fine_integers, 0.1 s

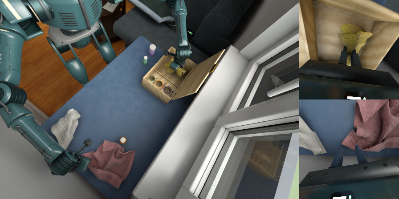R 603 -381 816, 1 0 -100, 89 46 1, 36. L 507 352 820, -6 24 -97, -20 95 24, 12. Base. Camera 693 -198 1576, -15 33 -93, 64 75 17
60303,-38132,81608,16281,26780,37,3645,50705,35188,82030,3287,-30708,-3797,1219,0,0,0

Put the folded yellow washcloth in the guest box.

60304,-38130,81621,16280,26780,41,3645,50989,34006,80879,3290,-30683,-3953,650,-1,11,1
